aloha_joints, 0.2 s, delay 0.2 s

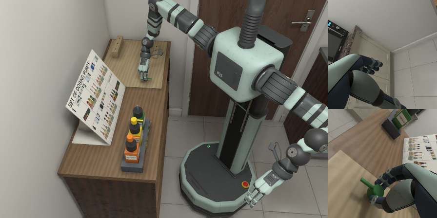R joints 141 59 -60 103 -50 -22 -100, 255 -488 44, 0 0 -100, 77 63 0, 19, tips 12 23 104, 20 54 105, 5 55 105, -8 35 48. L joints 128 112 76 132 79 8 -73, 341 418 193, 1 1 -100, -100 5 -1, 81, tips 13 10 103, 18 -89 104, 3 -89 105, -11 -90 102. Torso joints 777. Base. Camera 849 584 1067, -38 -57 -73, -83 56 0
[2.229, 1.960, 1.330, 2.311, 1.387, 0.137, -1.281, 1.00, 0.013, 0.010, 0.103, 0.018, -0.089, 0.104, 0.003, -0.089, 0.105, -0.011, -0.090, 0.102, 2.460, 1.022, -1.046, 1.791, -0.872, -0.382, -1.748, 0.23, 0.012, 0.023, 0.104, 0.020, 0.054, 0.105, 0.005, 0.055, 0.105, -0.008, 0.035, 0.048, 0.777, 0.000, 0.000, 0.000]

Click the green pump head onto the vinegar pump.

[2.229, 1.959, 1.331, 2.310, 1.388, 0.136, -1.282, 1.00, 0.013, 0.010, 0.103, 0.018, -0.089, 0.104, 0.003, -0.089, 0.105, -0.011, -0.090, 0.102, 2.542, 0.871, -1.093, 1.916, -0.877, -0.392, -1.720, 0.04, 0.014, 0.044, 0.097, 0.018, 0.043, 0.101, 0.005, 0.045, 0.101, -0.008, 0.036, 0.047, 0.777, 0.000, 0.000, 0.000]
